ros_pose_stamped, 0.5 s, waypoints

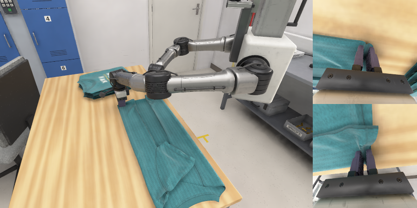R 494 61 19, 0 -1 -100, 61 -79 0, 11. L 664 190 18, 0 0 -100, 61 -80 0, 11. Base. Camera 228 943 622, 23 -78 -58, -96 -29 0
right_pose: {position: {x: 0.4937, y: 0.0606, z: 0.0193}, orientation: {x: 0.946, y: 0.323, z: -0.002, w: 0.002}}
right_gripper: {position: 0.0114}
left_pose: {position: {x: 0.6636, y: 0.1897, z: 0.0181}, orientation: {x: 0.948, y: 0.320, z: -0.001, w: 0.000}}
left_gripper: {position: 0.0113}
base: {forward: 0.0000, left: 0.0000, turn_left: 0.000}

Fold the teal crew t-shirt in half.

right_pose: {position: {x: 0.4906, y: 0.0632, z: 0.0167}, orientation: {x: 0.947, y: 0.321, z: -0.003, w: 0.002}}
right_gripper: {position: 0.0052}
left_pose: {position: {x: 0.6601, y: 0.1922, z: 0.0170}, orientation: {x: 0.948, y: 0.320, z: -0.001, w: 0.000}}
left_gripper: {position: 0.0063}
base: {forward: 0.0002, left: 0.0000, turn_left: 0.000}
